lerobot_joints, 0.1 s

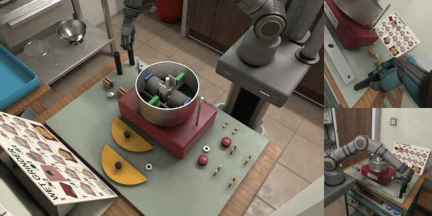R joints 60 48 -16 75 54 67 -111, 327 -427 119, 0 0 -100, 97 25 0, 18, tips 13 25 104, 20 56 105, 5 56 105. Torso joints 570. Base. Camera 883 211 828, -45 -38 -81, -64 76 0
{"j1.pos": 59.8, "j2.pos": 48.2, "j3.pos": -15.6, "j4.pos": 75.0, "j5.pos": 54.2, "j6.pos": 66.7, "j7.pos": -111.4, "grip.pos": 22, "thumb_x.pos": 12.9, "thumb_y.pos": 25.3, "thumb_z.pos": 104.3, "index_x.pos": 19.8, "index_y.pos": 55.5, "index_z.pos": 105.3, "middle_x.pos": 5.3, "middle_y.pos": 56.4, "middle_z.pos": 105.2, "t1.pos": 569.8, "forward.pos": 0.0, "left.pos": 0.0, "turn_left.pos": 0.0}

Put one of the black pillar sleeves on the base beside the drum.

{"j1.pos": 59.7, "j2.pos": 47.0, "j3.pos": -15.9, "j4.pos": 74.8, "j5.pos": 53.6, "j6.pos": 67.7, "j7.pos": -110.3, "grip.pos": 4, "thumb_x.pos": 13.6, "thumb_y.pos": 31.4, "thumb_z.pos": 102.7, "index_x.pos": 19.3, "index_y.pos": 51.8, "index_z.pos": 104.0, "middle_x.pos": 5.3, "middle_y.pos": 52.9, "middle_z.pos": 103.8, "t1.pos": 569.8, "forward.pos": 0.0, "left.pos": 0.0, "turn_left.pos": 0.0}
